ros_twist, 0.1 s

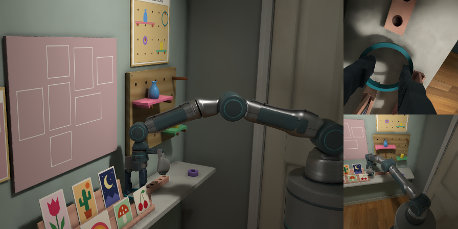R 578 504 51, -11 5 -99, -94 -34 9, 47. Base. Camera -457 1544 665, 63 -75 -19, -76 -65 2

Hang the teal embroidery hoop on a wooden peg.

twist: {linear: {x: 0.010, y: -0.089, z: 0.076}, angular: {x: 0.00, y: 0.00, z: 0.00}}
gripper: {position: 0.055}
cmd_vel: {linear: {x: 0.000, y: 0.000}, angular: {z: 0.00}}
